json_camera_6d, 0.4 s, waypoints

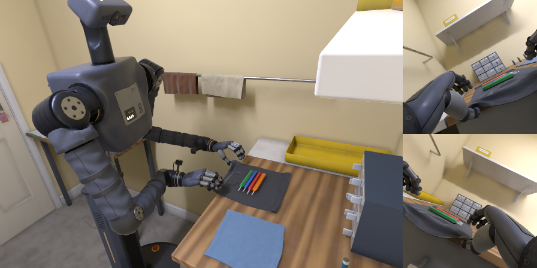R 62 208 958, 84 53 11, 48 -64 -61, 40, tips 16 23 124, 21 75 125, 4 80 125, -13 77 122, -27 79 109. L 162 125 1107, 63 73 -27, -46 63 62, 49, tips 15 -15 125, 21 -78 125, 4 -78 125, -12 -78 122, -27 -80 109. Base. Camera 768, -8 -89 -44
{"right": {"position": [0.062, 0.208, 0.958], "rotation": [0.251, -0.561, 0.789, 0.476, -0.638, -0.605], "gripper": 0.040, "thumb": [0.016, 0.023, 0.124], "index": [0.021, 0.075, 0.125], "middle": [0.004, 0.080, 0.125], "ring": [-0.013, 0.077, 0.122], "little": [-0.027, 0.079, 0.109]}, "left": {"position": [0.162, 0.125, 1.107], "rotation": [-0.621, 0.267, -0.737, -0.464, 0.633, 0.619], "gripper": 0.049, "thumb": [0.015, -0.015, 0.125], "index": [0.021, -0.078, 0.125], "middle": [0.004, -0.078, 0.125], "ring": [-0.012, -0.078, 0.122], "little": [-0.027, -0.080, 0.109]}, "base": [0.000, 0.000, 0.000]}

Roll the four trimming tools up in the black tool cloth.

{"right": {"position": [0.060, 0.210, 0.960], "rotation": [0.251, -0.561, 0.789, 0.476, -0.638, -0.605], "gripper": 0.035, "thumb": [0.015, 0.023, 0.124], "index": [0.021, 0.072, 0.125], "middle": [0.004, 0.073, 0.125], "ring": [-0.013, 0.072, 0.122], "little": [-0.027, 0.074, 0.109]}, "left": {"position": [0.160, 0.128, 1.110], "rotation": [-0.621, 0.266, -0.738, -0.464, 0.633, 0.619], "gripper": 0.037, "thumb": [0.015, -0.021, 0.124], "index": [0.021, -0.072, 0.125], "middle": [0.004, -0.071, 0.125], "ring": [-0.012, -0.071, 0.122], "little": [-0.027, -0.073, 0.109]}, "base": [0.000, 0.000, 0.000]}
